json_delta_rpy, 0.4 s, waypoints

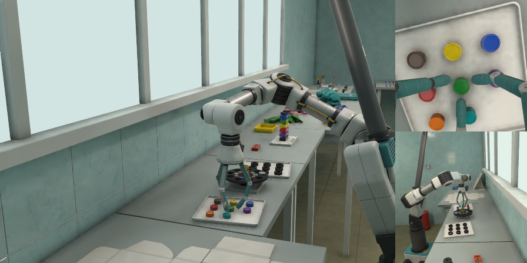R 495 152 843, 0 0 -100, -88 47 0, 35, tips 0 -24 199, 21 12 200, -21 12 199. Base. Camera -80 1295 1361, 51 -84 -21, -86 -51 -2

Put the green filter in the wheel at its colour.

{"arm": {"position": {"x": -0.4, "y": 0.0, "z": -4.8}, "grip": 0.04, "thumb": {"thumb_x": 0.0, "thumb_y": 9.4, "thumb_z": 0.4}, "index": {"index_x": -9.3, "index_y": -5.5, "index_z": 0.0}, "middle": {"middle_x": 7.5, "middle_y": -4.4, "middle_z": 0.0}}, "base": {"forward": 0.0, "left": -0.1, "turn_left": 0.0}}
